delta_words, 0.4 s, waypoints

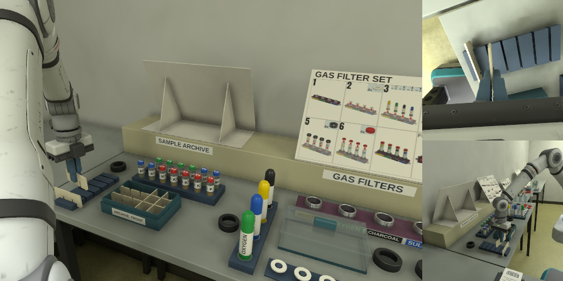R -384 408 708, 0 100 1, 58 0 82, 3. Camera 486, 1 37 93, 100 -3 0

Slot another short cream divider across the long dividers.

R right 66 up 14 near 12 cw 32 close 2
